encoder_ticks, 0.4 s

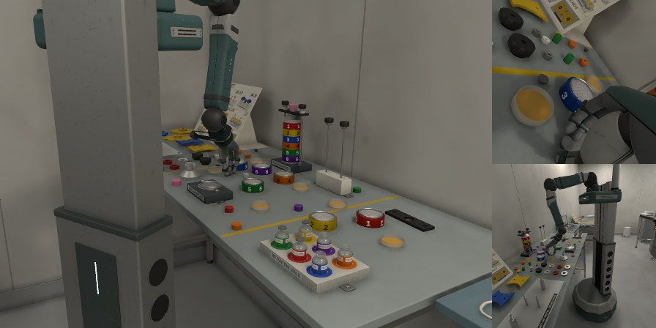R joints -3 91 104 -55 0, 463 38 17, 5 0 -100, 100 5 5, 22, tips 15 29 124, 24 67 125, 7 66 125. Torso joints 980. Base. Camera -742 -731 444, 83 48 -27, 51 -86 1
2011,3081,3235,1425,2050,22,15,29,124,24,67,125,7,66,125,980,0,0,2048

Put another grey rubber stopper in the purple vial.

2011,3081,3237,1424,2051,13,15,34,124,24,61,125,7,61,125,980,0,0,2048
